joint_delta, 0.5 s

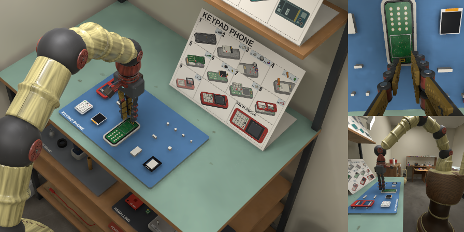R joints -22 35 25 75 0 44 20, 651 247 56, 0 0 -100, -2 100 0, 19. Torso joints 259. Camera -156 -689 1502, 48 44 -76, 70 -71 3

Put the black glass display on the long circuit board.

R428466515537500482571525
